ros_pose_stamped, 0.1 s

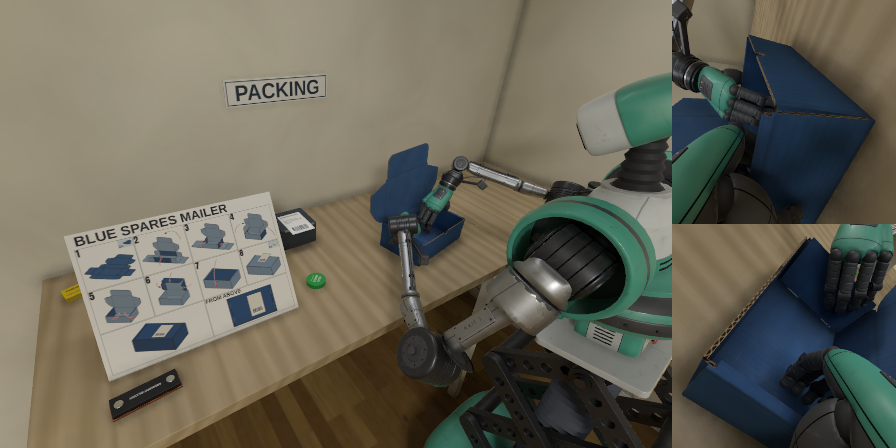R 545 -126 820, 8 -7 -99, -10 99 -8, 68, tips 15 4 125, 21 88 125, 4 87 125, -12 83 121, -27 83 111. L 532 75 844, 63 -6 -77, -2 100 -9, 14, tips 15 -29 123, 21 -60 127, 4 -57 126, -13 -54 122, -27 -52 110. Base. Camera -75 791 1456, 67 -52 -52, -60 -80 3
right_pose: {position: {x: 0.5455, y: -0.1263, z: 0.8203}, orientation: {x: -0.050, y: 0.997, z: -0.037, w: 0.036}}
right_gripper: {position: 0.0681}
right_thumb: {thumb_x: 0.0148, thumb_y: 0.0043, thumb_z: 0.1246}
right_index: {index_x: 0.0209, index_y: 0.0875, index_z: 0.1246}
right_middle: {middle_x: 0.0040, middle_y: 0.0873, middle_z: 0.1252}
right_ring: {ring_x: -0.0125, ring_y: 0.0834, ring_z: 0.1215}
right_little: {little_x: -0.0267, little_y: 0.0833, little_z: 0.1108}
left_pose: {position: {x: 0.5324, y: 0.0751, z: 0.8441}, orientation: {x: -0.023, y: 0.942, z: -0.039, w: 0.334}}
left_gripper: {position: 0.0144}
left_thumb: {thumb_x: 0.0150, thumb_y: -0.0293, thumb_z: 0.1227}
left_index: {index_x: 0.0213, index_y: -0.0603, index_z: 0.1265}
left_middle: {middle_x: 0.0038, middle_y: -0.0572, middle_z: 0.1259}
left_ring: {ring_x: -0.0125, ring_y: -0.0539, ring_z: 0.1216}
left_little: {little_x: -0.0271, little_y: -0.0525, little_z: 0.1096}
base: {forward: 0.0000, left: 0.0000, turn_left: 0.000}

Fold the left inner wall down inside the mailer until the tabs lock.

right_pose: {position: {x: 0.5458, y: -0.1275, z: 0.8086}, orientation: {x: -0.050, y: 0.997, z: -0.050, w: 0.034}}
right_thumb: {thumb_x: 0.0150, thumb_y: 0.0055, thumb_z: 0.1248}
right_index: {index_x: 0.0212, index_y: 0.0889, index_z: 0.1251}
right_middle: {middle_x: 0.0040, middle_y: 0.0867, middle_z: 0.1252}
right_ring: {ring_x: -0.0125, ring_y: 0.0832, ring_z: 0.1215}
right_little: {little_x: -0.0272, little_y: 0.0854, little_z: 0.1093}
left_pose: {position: {x: 0.5359, y: 0.0797, z: 0.8420}, orientation: {x: -0.019, y: 0.941, z: -0.035, w: 0.335}}
left_gripper: {position: 0.0002}
left_thumb: {thumb_x: 0.0176, thumb_y: -0.0471, thumb_z: 0.1169}
left_index: {index_x: 0.0198, index_y: -0.0429, index_z: 0.1199}
left_middle: {middle_x: 0.0049, middle_y: -0.0472, middle_z: 0.1219}
left_ring: {ring_x: -0.0115, ring_y: -0.0496, ring_z: 0.1200}
left_little: {little_x: -0.0272, little_y: -0.0528, little_z: 0.1096}
base: {forward: 0.0000, left: 0.0001, turn_left: 0.000}
